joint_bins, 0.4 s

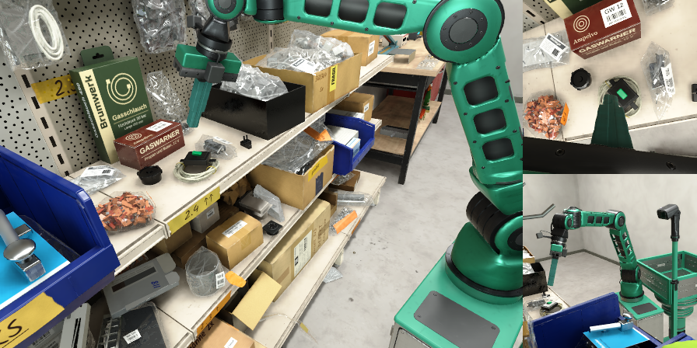R joints -46 21 -20 67 -21 66 62, 839 355 139, 34 23 -91, -14 -95 -29, 0. Camera 205 700 418, 65 -55 -53, -68 -74 -6

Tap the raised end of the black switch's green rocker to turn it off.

132 137 127 135 129 112 122 0
